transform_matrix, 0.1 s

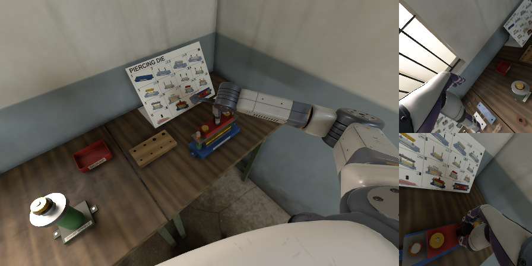R 573 -272 995, 0 1 -100, 92 -39 0, 20, tips 14 29 124, 24 64 125, 6 63 125, -10 42 56, -22 42 51. L 357 515 1380, 0 0 -100, -100 0 0, 96, tips 15 12 123, 21 -106 124, 4 -106 125, -13 -107 122, -28 -104 102. Base. Head -20 51. Camera 121 -27 1518, 60 -22 -77, -35 -94 0
right matrix: 0.391 0.920 -0.001 0.573 0.920 -0.391 0.010 -0.272 0.009 -0.005 -1.000 0.995; gripper: 0.020; thumb: 0.014 0.029 0.124; index: 0.024 0.064 0.125; middle: 0.006 0.063 0.125; ring: -0.010 0.042 0.056; little: -0.022 0.042 0.051
left matrix: 0.000 -1.000 0.000 0.357 -1.000 0.000 0.001 0.515 -0.001 0.000 -1.000 1.380; gripper: 0.096; thumb: 0.015 0.012 0.123; index: 0.021 -0.106 0.124; middle: 0.004 -0.106 0.125; ring: -0.013 -0.107 0.122; little: -0.028 -0.104 0.102
base: 0.000 0.000 0.000
head: -0.354 0.883

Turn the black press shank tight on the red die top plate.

right matrix: 0.656 0.755 -0.002 0.574 0.755 -0.656 0.002 -0.271 0.001 -0.003 -1.000 0.996; gripper: 0.005; thumb: 0.017 0.044 0.120; index: 0.022 0.055 0.123; middle: 0.006 0.058 0.123; ring: -0.011 0.042 0.056; little: -0.021 0.042 0.050
left matrix: 0.000 -1.000 0.000 0.358 -1.000 0.000 0.001 0.515 -0.001 0.000 -1.000 1.380
